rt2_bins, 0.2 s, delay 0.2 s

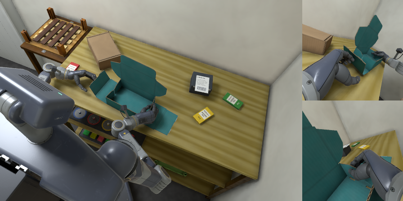R 503 -158 48, 92 8 -39, 19 -95 25, 0, tips 15 40 123, 21 53 126, 4 49 123, -12 47 122, -28 49 109. L 459 211 47, -27 -87 -40, -90 38 -22, 56, tips 15 -11 124, 21 -82 126, 4 -83 125, -12 -83 122, -27 -86 109. Base. Camera -66 -346 1053, 50 18 -85, 43 -90 7

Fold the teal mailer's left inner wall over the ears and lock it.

0 128 128 128 128 128 128 255 128 128 128 128 128 128 128 128 128 128 128 128 128 128 128 128 128 128 128 128 128 105 128 128 128 128 128 128 128 128 128 128 128 128 128 128 128 128 128 128
